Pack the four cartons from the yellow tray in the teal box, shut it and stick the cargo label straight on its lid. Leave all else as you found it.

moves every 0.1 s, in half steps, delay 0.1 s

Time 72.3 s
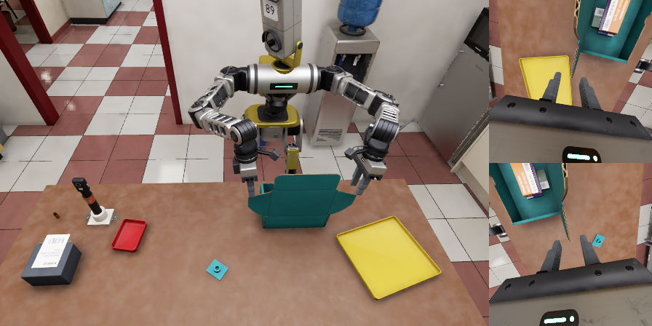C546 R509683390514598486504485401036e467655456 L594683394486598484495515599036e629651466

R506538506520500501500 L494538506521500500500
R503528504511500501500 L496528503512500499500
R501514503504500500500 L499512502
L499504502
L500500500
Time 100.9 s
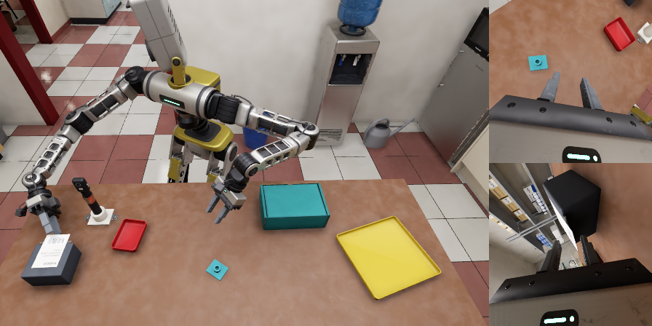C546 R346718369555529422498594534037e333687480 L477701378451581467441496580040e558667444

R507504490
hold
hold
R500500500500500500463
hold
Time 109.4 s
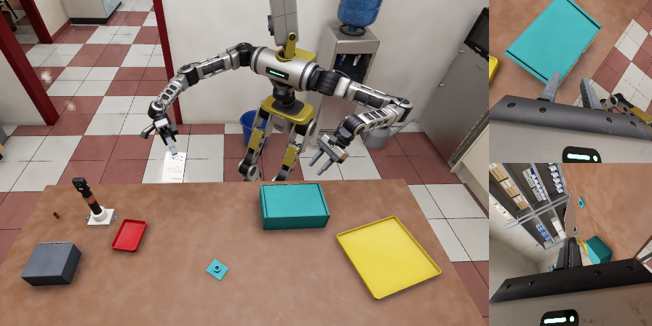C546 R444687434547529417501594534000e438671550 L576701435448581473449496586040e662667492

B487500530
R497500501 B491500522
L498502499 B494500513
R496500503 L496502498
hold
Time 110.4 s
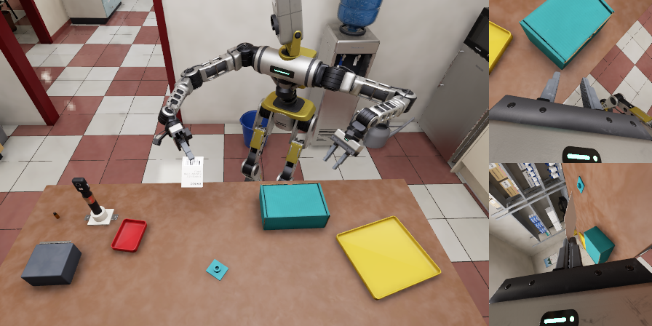C546 R456687431552529420499594534000e442671545 L587701440450581469443496582040e669667503

R547504493 L487502461502494496500
R577506487 L478504434503490495500
R597506484502498501500 L471506414502488492500
R609506483 L467506403503486490500
R611508482 L467508401503484490500
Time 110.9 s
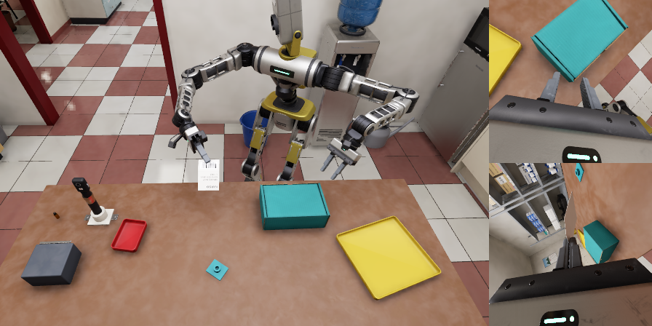C546 R473689428553530421498594535000e442671544 L581702425456584467437498578040e663659491

R611508482501500498500 L467506401503484490500e426454427
R611508482503498499500 L468504406502486492500e420460433
R610508484 L474502425501488494500
R610508484 L484504449500492496500
R610506484 L493500474499496497500
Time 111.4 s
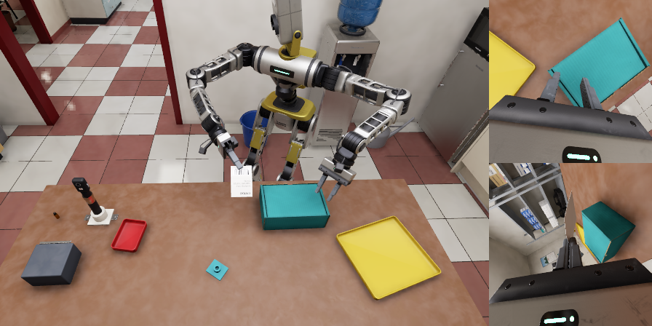C546 R503691423554531422498593536000e449666535 L573703402467588465428500569040e644648473

R610508484502498501500
R610508484
R610508481
R610508481
R604508483503500499500
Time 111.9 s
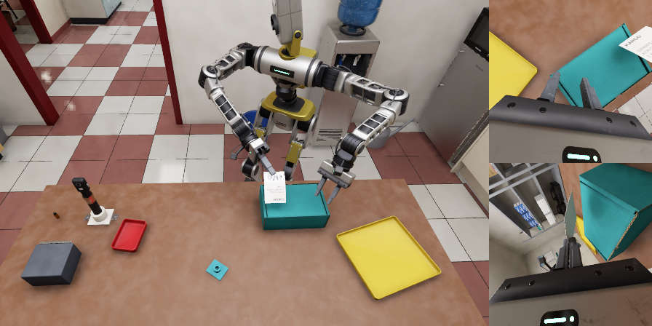C546 R533693418555532422498593536000e465656522 L573703400468588465427501569040e641648471

R584506488
R558502492
R529502497
R510500498
hold
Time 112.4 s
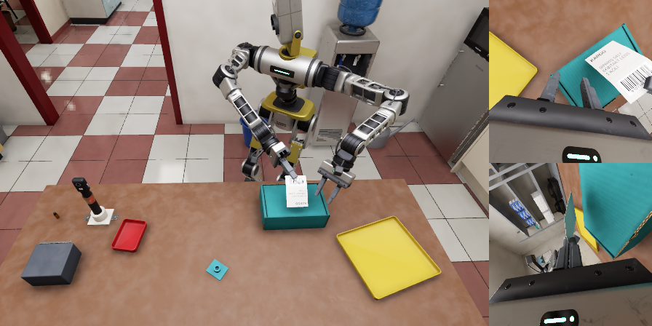C546 R549694416555532423498593538000e482651515 L573703400468588465427501569040e641648471

R500500500500498500500
hold
hold
hold
hold
R497510501
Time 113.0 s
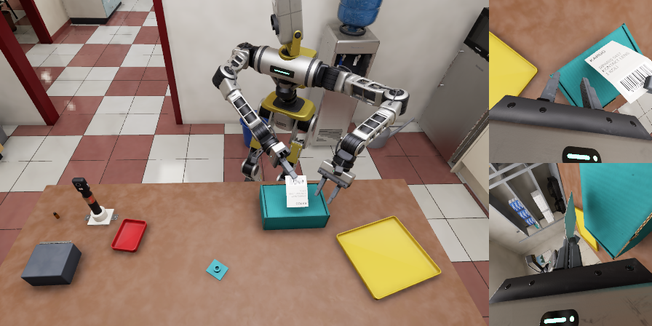C546 R549694416555532423498593537000e482652515 L573703400468588465427501569040e641648471

R498522504500502500500
R498536504
R499544506
R498542508499502502500
R499536511
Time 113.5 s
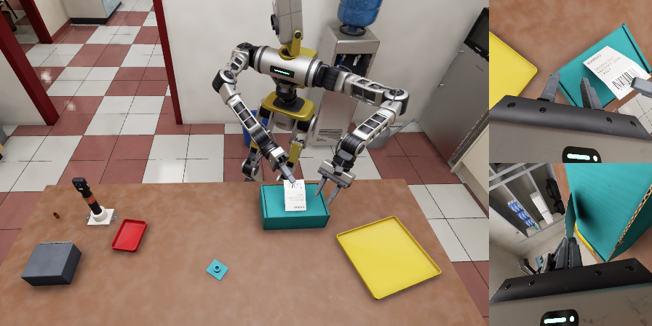C546 R549703417554532422498593537000e481657515 L573703400468588465427501569040e641648471

R501532512500500500500 L500500500
R499532511 L498500499
R499528511 L486504497
R500526509 L472506497
R499518506 L450512496
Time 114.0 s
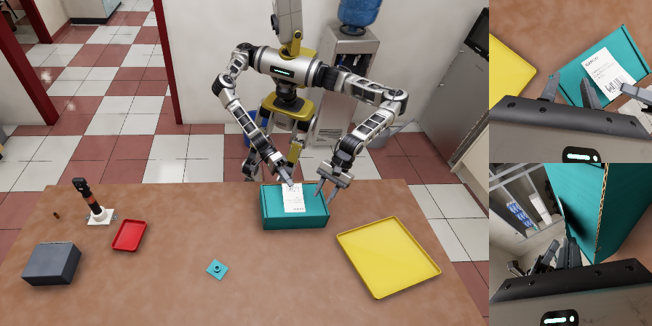C546 R549711420554532422498593537000e480662515 L570704400468588465427501569040e639647469

R500512504 L435516495
L424520494
L426520495
L441524496
L461528497
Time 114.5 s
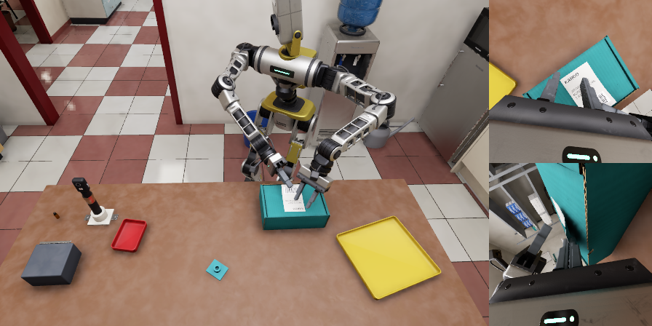C546 R549713421554532422498593537000e480663515 L552709398468588465427501569040e624648463

L480534499e480504494
L494532499
L500526500
R500500500500500500513 L502518501
hold
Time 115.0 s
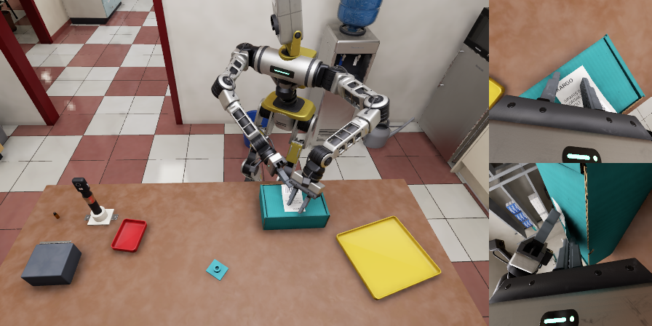C546 R549713421554532422498593537002e480663515 L549715398467588464427501569040e621649462

L502512501
hold
hold
hold
hold
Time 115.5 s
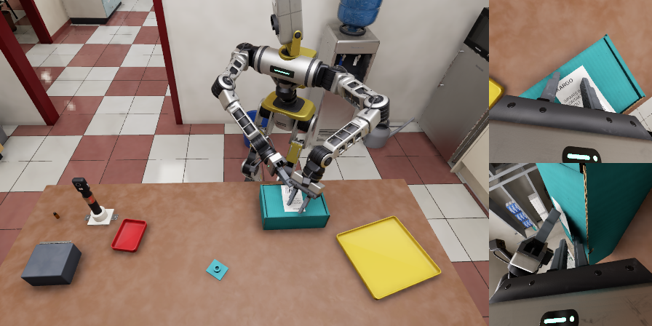C546 R549713421554532422498593537013e480663515 L549716398468587464427501569040e621649462

hold
R499502497
hold
R499502497
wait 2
R502500510
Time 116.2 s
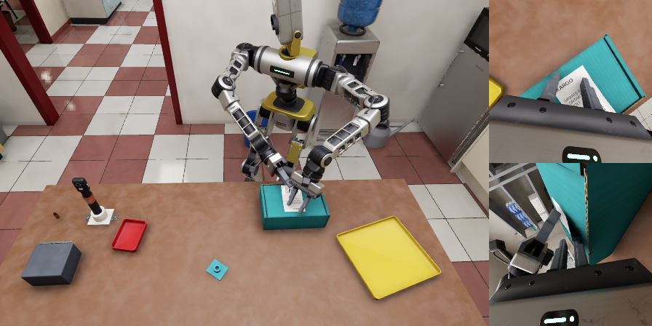C546 R549713421554532422498593537013e480664515 L549716398468587464427502569040e621649462

R500500525e493470501
R498500542e488456505 Le500502500
R500504552e487454507
R505518546
R513536534
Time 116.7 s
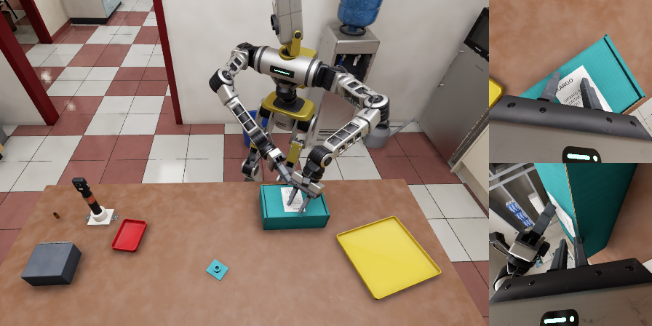C546 R549713430554532422498593537013e478655516 L549716398468587464427502569040e621649462

R518542517
R517540502e504546497 Le500502500
R510530494
R504520493 L501510503
R503508495 L500510509
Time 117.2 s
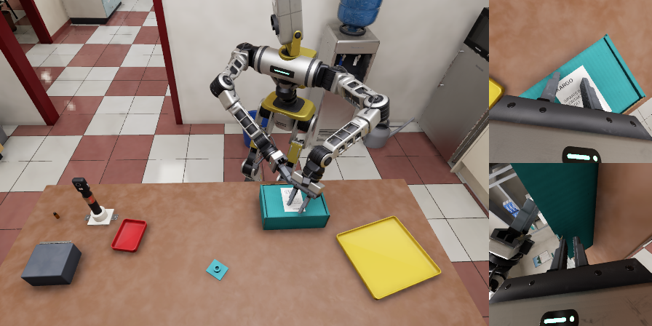C546 R552722433554532422498593537013e479663516 L549716398468587464427502569040e621649462

L501510519
L499510536
L498510546
L497510553
L499510554
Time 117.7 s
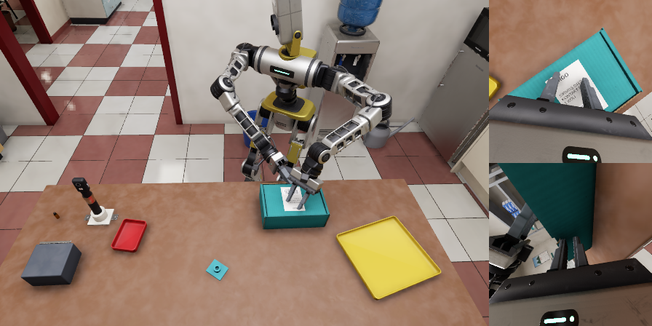C546 R552723433554532423498593537013e479664515 L549716405468587463427502569040e625647463

L500510555
L500508552
L500508543504500500500
L499508531
L500508518
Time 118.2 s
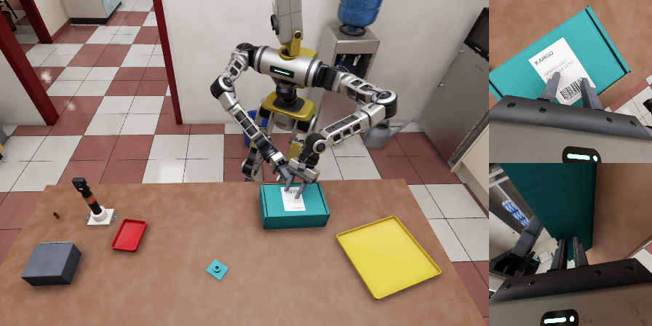C546 R552723433554532422498593537013e479664515 L548716416467587464428502569040e629646465

hold
hold
hold
R500494509 L503496504
R492484519504500500519 L504482505503500499506
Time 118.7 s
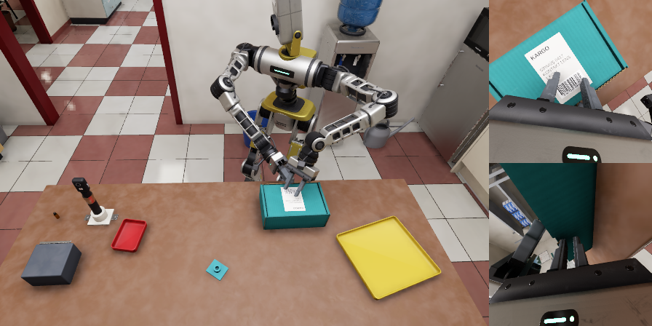C546 R552723433554532422498593537013e479663516 L548716417468587464428502569040e629646465

R464466526513498500500 L522460505
R434450526522498501533 L545446506500500500516
R420440523529500502500 L566442508
R416440521530500503520 L580446511500500500511
R415440520530500503500 L586448512
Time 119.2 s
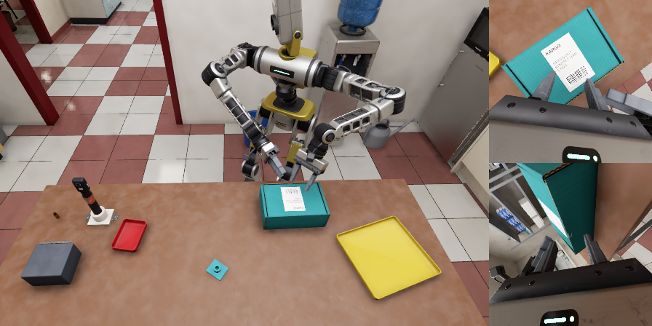C546 R538711439554545429497585552066e467644523 L559704419468588465427501569066e643646473

R417442519531498501508 L586448512500500500509
R433452516525498500500 L585448511
R451466510518500500500 L582452512503500499504
R477484506 L566462508
R492496502504500502500 L545474506
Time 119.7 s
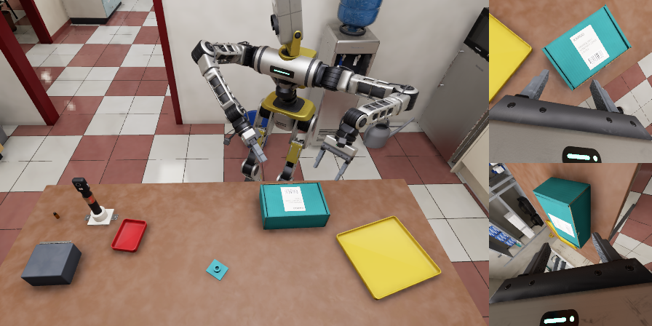C546 R521699443554560440496572569080e460633532 L582691422467588465427500569079e658652485

L521488502
hold
L501500498
hold
hold
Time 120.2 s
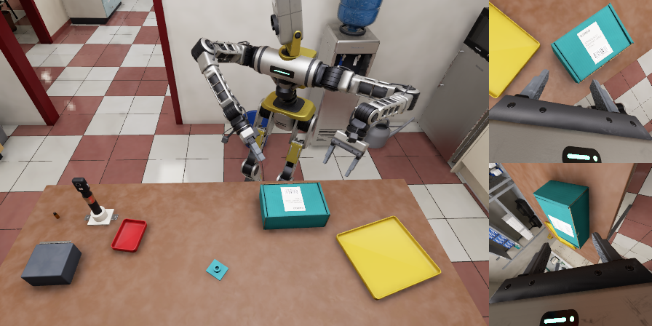C546 R520699443553561441496572570080e460632532 L586688423468588465428501569079e659653486

hold
hold
hold
hold
hold
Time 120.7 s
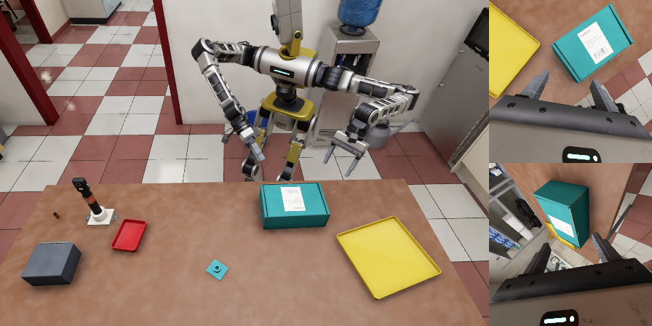C546 R520699443553561441496572570080e460632532 L586688423468588465427501569079e659653486

hold
hold
hold
hold
hold
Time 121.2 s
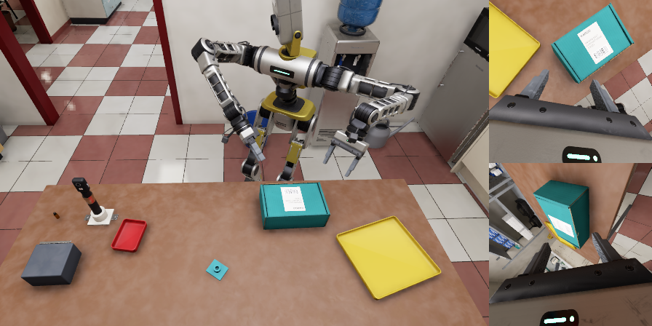C546 R520699443553561441496572570080e460632532 L586688423468588465427501569079e659653486

done
